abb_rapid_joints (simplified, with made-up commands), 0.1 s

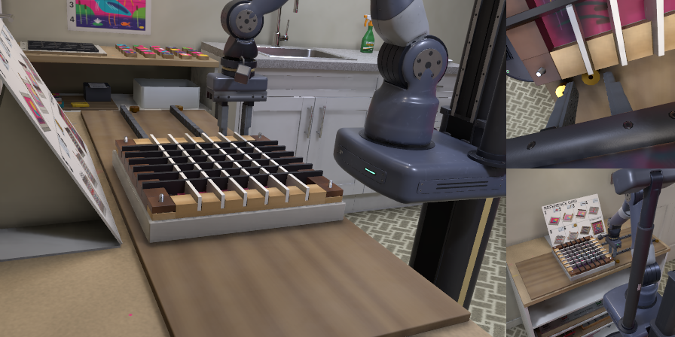R joints 5 32 106 0 43 -99, 429 -36 59, -1 0 -100, 100 7 -1, 35. Torso joints 534. Base. Camera 740 858 329, -35 -87 -34, -94 34 9
MoveAbsJ [5.5,32.4,105.6,-0.2,42.7,-99.2], v10, fine, tool0;
g_MoveTo 35.1;
Set_torso [533.5];
Set_base [0.0,0.0,0.0];

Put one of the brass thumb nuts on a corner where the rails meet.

MoveAbsJ [5.7,34.1,106.3,0.0,39.6,-99.6], v100, fine, tool0;
Set_base [0.1,0.0,0.0];
